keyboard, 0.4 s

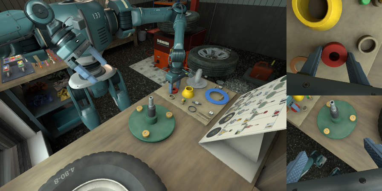R -173 235 418, 54 84 -2, -5 1 -100, 110. L 154 501 618, 0 100 0, -80 0 -60, 47. Base. Camera 526, -4 66 75, 100 6 0

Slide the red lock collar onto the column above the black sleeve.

L> a17 r55 s26 x4
